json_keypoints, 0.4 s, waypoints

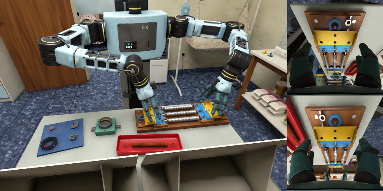R 419 10 60, 3 33 -94, -100 7 -1, 112, tips 18 -67 131, 19 66 131, -19 66 131, -19 -67 131. L 436 279 59, -2 -33 -94, 100 -7 0, 112, tips 19 66 131, 19 -66 131, -19 -66 131, -19 66 131. Base. Camera 997 -133 535, -81 15 -56, 19 98 -1
{"right": {"points": [414.9, -29.7, 172.9, 484.2, 5.6, 60.2, 352.8, 14.9, 59.3], "thumb": [18.3, -66.6, 130.7], "index": [18.6, 66.4, 130.9], "middle": [-18.6, 66.2, 130.9], "ring": [-18.6, -66.6, 130.8]}, "left": {"points": [439.3, 318.5, 172.0, 502.1, 274.7, 58.6, 370.7, 283.3, 58.9], "thumb": [18.8, 66.3, 130.9], "index": [18.6, -66.1, 130.9], "middle": [-18.6, -65.7, 130.8], "ring": [-18.6, 66.3, 131.1]}, "base": [0.0, 0.0, 0.000]}

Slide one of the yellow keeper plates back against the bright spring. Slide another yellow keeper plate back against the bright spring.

{"right": {"points": [416.1, -29.4, 149.9, 484.6, 6.4, 36.9, 353.2, 14.6, 36.6], "thumb": [18.3, -66.5, 130.7], "index": [18.6, 66.3, 130.7], "middle": [-18.6, 66.2, 130.7], "ring": [-18.6, -66.5, 130.8]}, "left": {"points": [439.1, 318.8, 149.4, 501.6, 274.8, 35.9, 370.3, 284.5, 36.1], "thumb": [18.7, 66.5, 130.9], "index": [18.6, -66.3, 130.6], "middle": [-18.6, -66.1, 130.7], "ring": [-18.6, 66.5, 130.7]}, "base": [-0.1, -0.1, 0.000]}
